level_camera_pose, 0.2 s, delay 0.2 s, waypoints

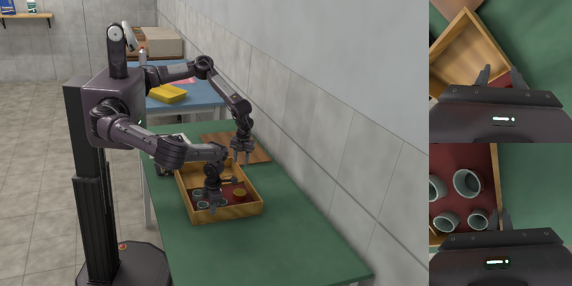R 33 961 1176, 0 100 0, 29 0 -96, 8. L 168 901 1479, 0 100 0, 91 0 -41, 45. Base. Camera 1027, 2 48 88, 100 -5 0
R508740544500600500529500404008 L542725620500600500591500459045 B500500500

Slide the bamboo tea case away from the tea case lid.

R508740537500600500529500404000
